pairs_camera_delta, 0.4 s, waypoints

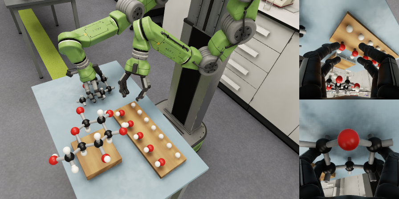R -232 -45 969, 26 64 72, -6 -74 67, 97, tips 18 -59 147, 18 54 146, -18 55 146, -18 -54 146. L -68 -20 845, -20 90 38, 95 27 -14, 39, tips 18 27 146, 18 -27 147, -18 -27 147, -18 27 147. Base. Camera 716, 8 -68 -73

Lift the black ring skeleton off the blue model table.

R: position x=+1 y=-7 z=-7 rotation rx=+0.0 ry=+0.2 rz=+0.0 grip=-19 thumb thumb_x=+0 thumb_y=+37 thumb_z=-2 index index_x=+0 index_y=-52 index_z=-10 middle middle_x=+0 middle_y=-53 middle_z=-9 ring ring_x=+0 ring_y=+51 ring_z=-8 | L: position x=-1 y=+3 z=+4 rotation rx=+0.1 ry=+0.0 rz=+0.0 grip=+1 thumb thumb_x=+0 thumb_y=+0 thumb_z=+0 index index_x=+0 index_y=+0 index_z=+0 middle middle_x=+0 middle_y=+0 middle_z=+0 ring ring_x=+0 ring_y=+0 ring_z=+0 | base forward=+0 left=+0 turn_left=+0.0
